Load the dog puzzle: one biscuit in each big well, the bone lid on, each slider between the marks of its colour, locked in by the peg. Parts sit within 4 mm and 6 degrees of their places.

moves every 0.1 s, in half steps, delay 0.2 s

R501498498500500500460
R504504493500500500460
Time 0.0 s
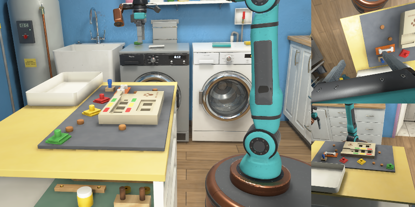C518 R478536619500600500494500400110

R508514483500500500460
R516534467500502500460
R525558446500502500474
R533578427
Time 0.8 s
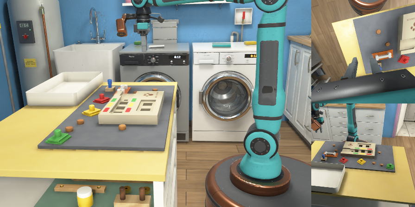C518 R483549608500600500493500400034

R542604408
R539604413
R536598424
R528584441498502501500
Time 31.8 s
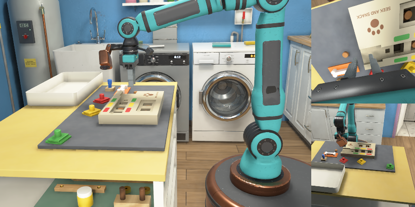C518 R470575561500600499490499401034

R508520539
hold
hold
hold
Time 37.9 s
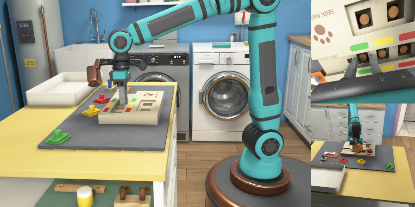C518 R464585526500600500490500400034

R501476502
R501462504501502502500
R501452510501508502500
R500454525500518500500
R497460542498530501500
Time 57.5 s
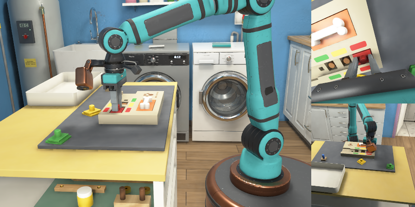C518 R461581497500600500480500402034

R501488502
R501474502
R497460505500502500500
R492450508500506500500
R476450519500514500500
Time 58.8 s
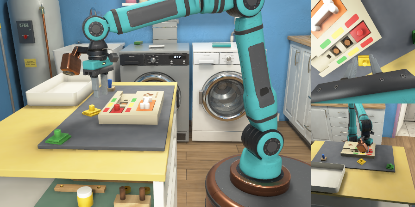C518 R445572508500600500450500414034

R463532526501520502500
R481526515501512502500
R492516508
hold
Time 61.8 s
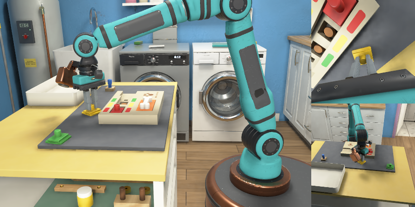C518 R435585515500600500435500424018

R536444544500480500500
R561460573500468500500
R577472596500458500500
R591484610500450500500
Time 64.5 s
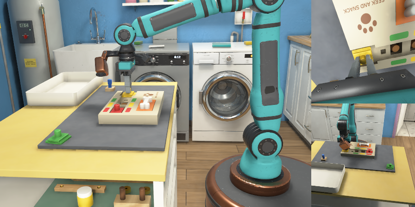C518 R466581552500600500490500401018

R495498441
R495498433
R495498427
R494498415
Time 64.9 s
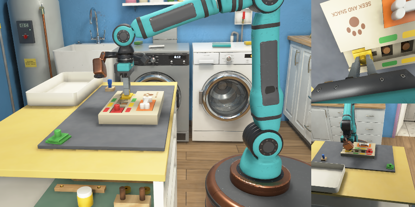C518 R466581544500600501490501401018

R494498405
R492498399
R491498397
R492498407
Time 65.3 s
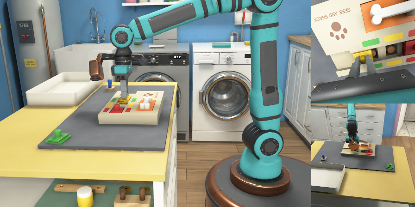C518 R464581532500600501490501401018

R494498421
R496498439
R499498457498500501500
R499498473
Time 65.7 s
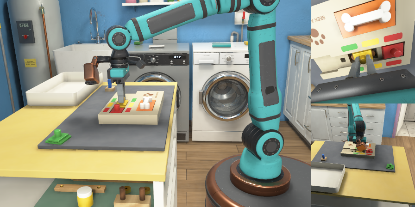C518 R463581518500600501489501401018

hold
hold
hold
hold
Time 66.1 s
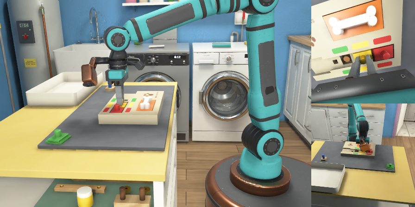C518 R462581512500600500489500401018

R502498501500500500516
hold
hold
hold
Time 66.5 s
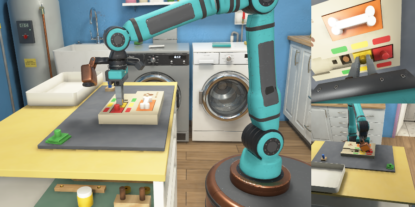C518 R462581512500600500489500401028

R502496501
R502482501
R500468500
R494452491
R486446479500502500500
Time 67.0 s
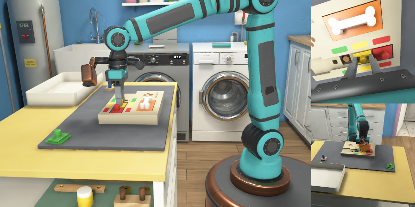C518 R462580512500600500489500401034

R466452449500506500500
R444462422500508500500
R426478398500510500500
R418488383500510500500
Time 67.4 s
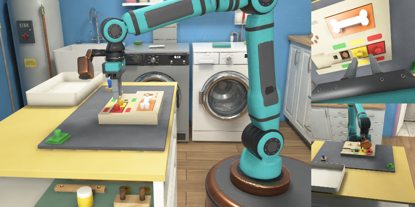C518 R460573508500600500488500401034

R414494378500510500500
R414496376498510501500
R412498376498510501500
R412498376498510501500
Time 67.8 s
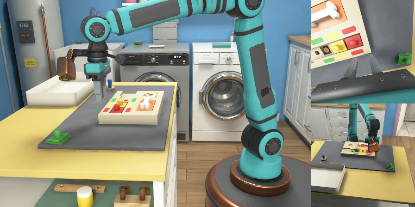C518 R447571491500600501483501401034

R412500376498510501500
R414504378499510502500
R420516385499510502500
R430526398500508500500
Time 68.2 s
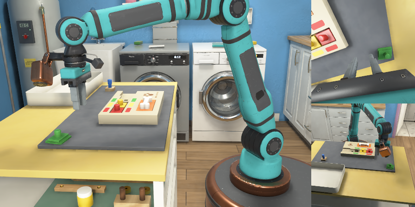C518 R434571473500600500478500403034

R450534426500506500500
R467534455
R484524479
hold
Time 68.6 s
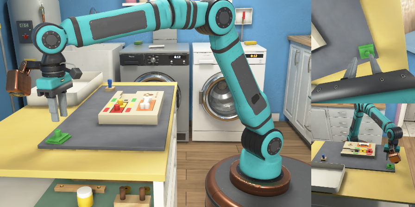C518 R423575458500600501474501404034

hold
hold
hold
R502498501
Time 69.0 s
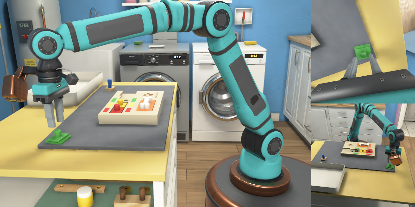C518 R421578456500600500473500404034

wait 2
R502506501
R502516501
R502532501
R502542501
R502540499
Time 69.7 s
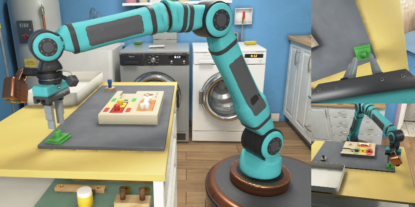C518 R422579456500600500473500404034

R502532501
R502518501
hold
hold
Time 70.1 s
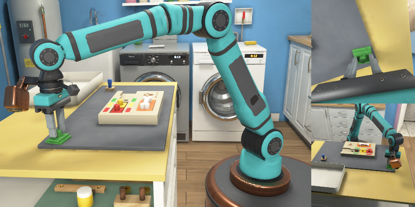C518 R422586456500600500473500404034

hold
hold
R502498501500500500466
hold
hold
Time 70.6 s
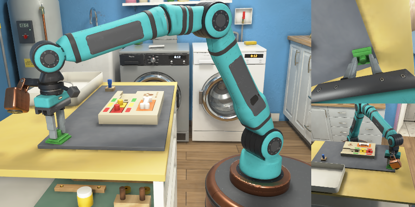C518 R422587456500600500473500404034

hold
R502488501
R502472501
R505444511
R513414526
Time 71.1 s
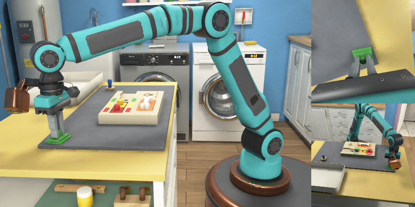C518 R422587456500600501473501404018

R524402554498498501500
R541408586498496501500
R553432614500494500500
R562456633500492500500
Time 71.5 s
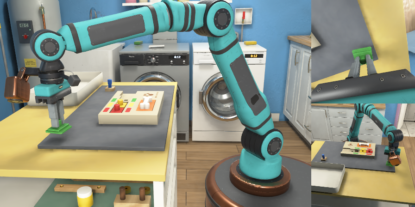C518 R423577458500600500473500404018

R565478638500492500500
R566490642500492500500
R567494644502492499500
R567496646502490499500
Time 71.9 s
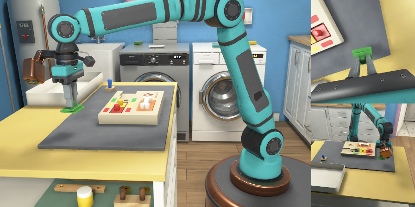C518 R431569476500600500477500403018

R567496646502490499500
R569496643500490500500
R569496643500492500500
R569496643500492500500
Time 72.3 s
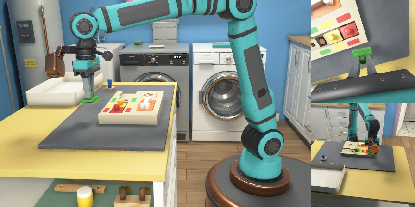C518 R441569497500600500481500402018

R567496646502492499500
R567496646502492499500
R567498646502492499500
R567502644502492499500
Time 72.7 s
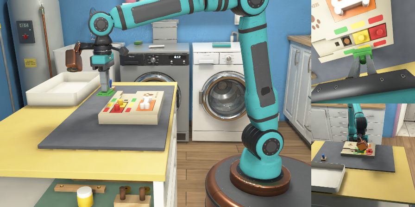C518 R451569518500600499486499401018

R565514638502492499500
R560530625502492499500
R547540599
R532544566
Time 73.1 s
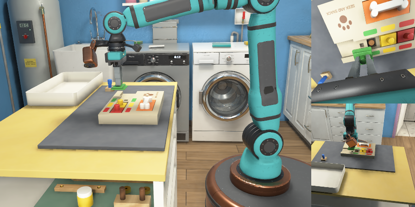C518 R460569540500600500490500401018

R518538537
hold
R503510505501498502500
hold
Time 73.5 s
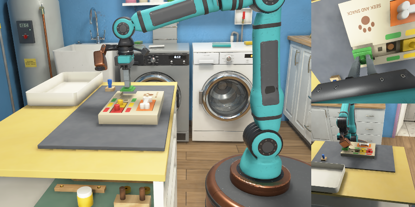C518 R466575552501600500492500400018

hold
hold
hold
hold
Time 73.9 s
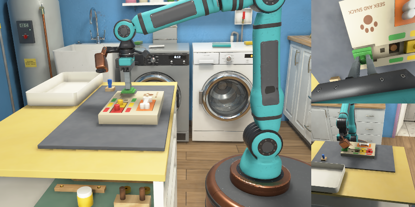C518 R466577553500600500493500400018

R502506499
R504514499
R504520501
R504522499
R501516489500502500500
R500508475
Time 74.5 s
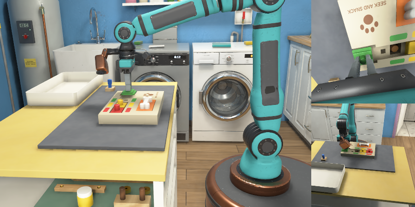C518 R467579553500600500493500400018

R498502459
R497498449
R497498443
R496498439
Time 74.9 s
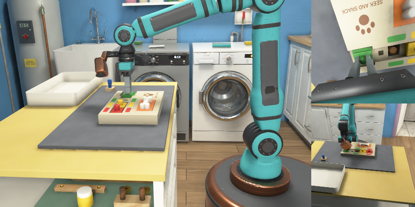C518 R466581549500600500492500400018

R496498431
R494498423
R494498421
R495498427
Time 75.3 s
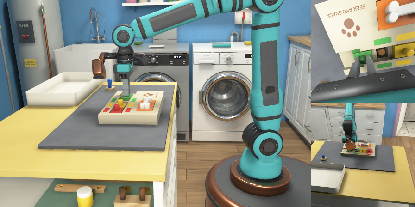C518 R465581540500600501492501400018

R497498441
R498496455
R499496473
R500496485
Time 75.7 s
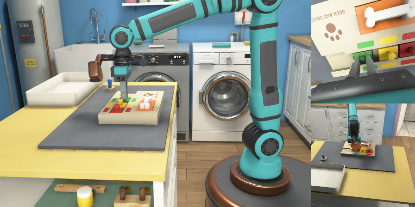C518 R464581529500600501492501400018

hold
R501498498
hold
hold
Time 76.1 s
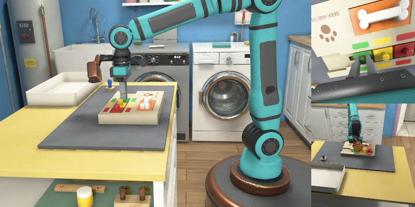C518 R464581527500600500492500400018

R502498501500500500516
hold
hold
hold
R502490499
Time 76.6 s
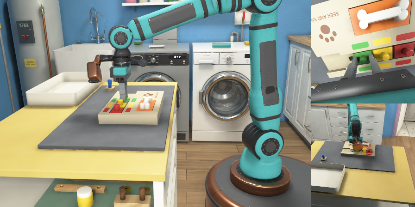C518 R464581527500600500492500400034

R502474499
R498454507
R495438520
R484436550
R474444583
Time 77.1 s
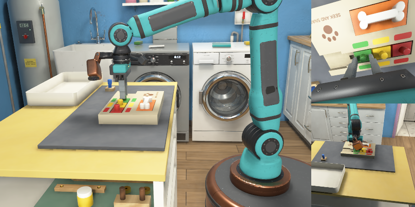C518 R464577527500600500492500400034

R462460613
R457476633
R453488643
R452494647
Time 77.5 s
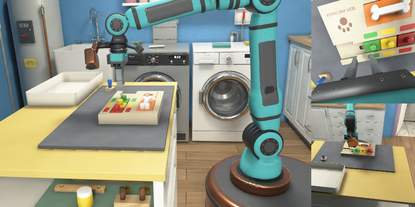C518 R460570539500600500492500400034

R452496647
R452498647
R450500648
R450500648
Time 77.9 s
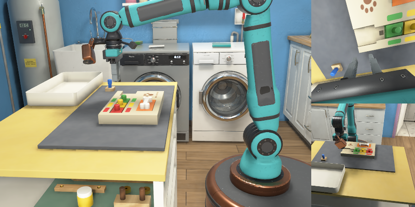C518 R453569560500600500492500400034

R451504643
R455508634
R463516611
R474520581
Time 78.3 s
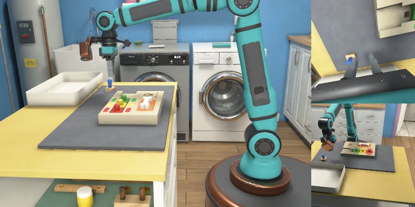C518 R445569582500600499492500400034

R486520549
R494512524
hold
hold
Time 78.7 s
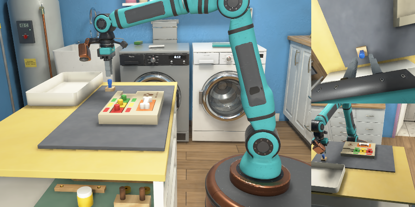C518 R441572594500600500492500400034

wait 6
R501498498
hold
R501498496
hold
hold
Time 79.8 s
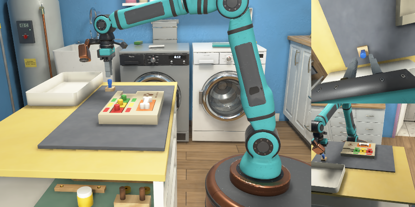C518 R441573595500600500492500400034

hold
hold
R502506499
R502516499
R502532499
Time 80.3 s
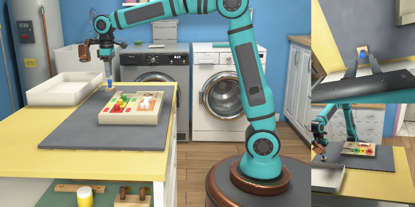C518 R440573595500600500492500400034

R502542499
R502540499
R504532499
R504518499
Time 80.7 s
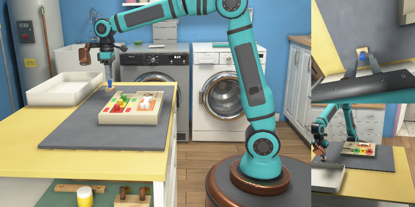C518 R440578595500600500492500400034

hold
R502502499
hold
hold
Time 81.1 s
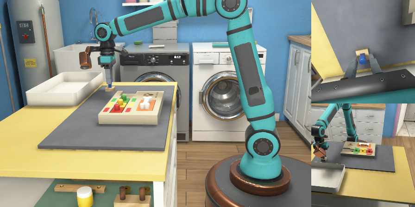C518 R441581595500600500492500400034

R501498498500500500466
hold
hold
hold
R502490499
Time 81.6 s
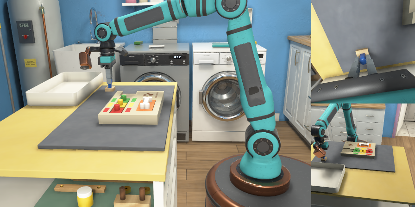C518 R441581595500600500492500400018

R502474499
R504448493
R509418481
R519404456
R534410425
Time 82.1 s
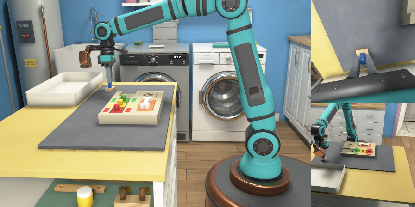C518 R441579595500600500492500400018

R545432395
R554456374
R559476362
R560488360
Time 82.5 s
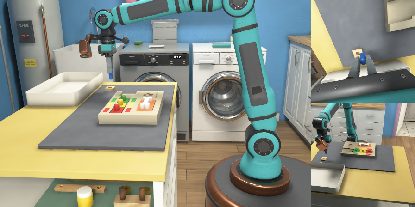C518 R444566586500600500492500400018

R562494358
R562498358
R562500360
R561506362
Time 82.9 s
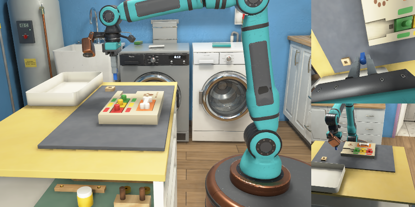C518 R453563566500600501492501400018

R554512376
R544524400
R531538430
R518552460
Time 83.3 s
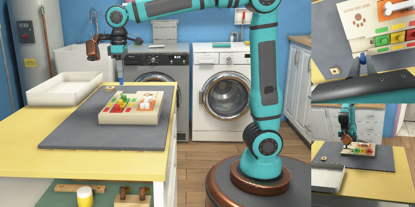C518 R461564545500600501492501400018

R510556483
R505550495
R504536499
R502520499
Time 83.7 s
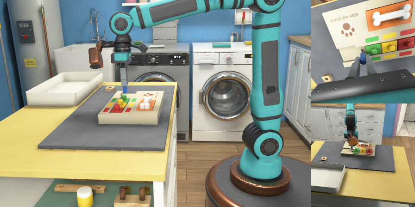C518 R465571536500600500492500400018

hold
hold
hold
hold
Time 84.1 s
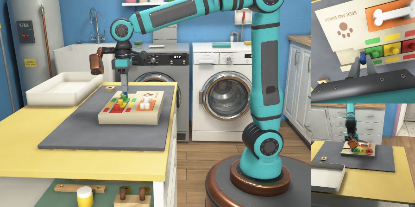C518 R465575536500600500492500400018

hold
hold
hold
hold
R503498503
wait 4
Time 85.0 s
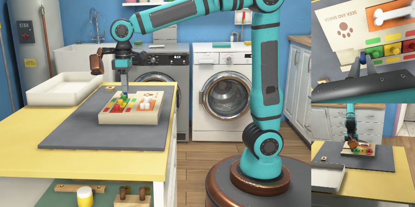C518 R465576536500600500492500400018

hold
R502500501
R502506501
R502512501
R502518501
R502520501
R502522501
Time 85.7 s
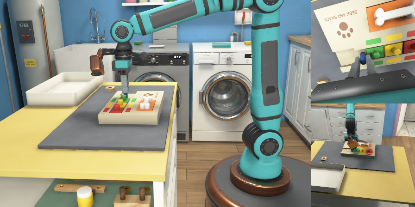C518 R465577536500600500492500400018

R502522501
R502514501
hold
hold
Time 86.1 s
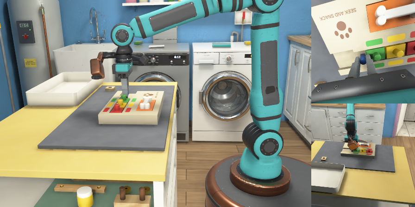C518 R465580536500600500492500400018

hold
R502500501500500500511
hold
hold
hold
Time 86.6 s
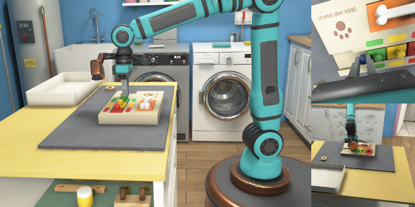C518 R465581536500600500492500400026

R502490499
R502476499
R502452501
R502424501
R501398502
